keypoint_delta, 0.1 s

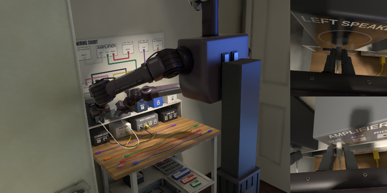R -220 535 1487, -62 68 38, 75 37 55, 21. L -330 535 1417, -27 84 48, 83 -6 56, 11. Base. Camera 1565, -2 27 96, 100 7 0

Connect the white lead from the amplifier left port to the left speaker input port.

R500500500499501501499501501 L496499504489497498506496509 B500500500
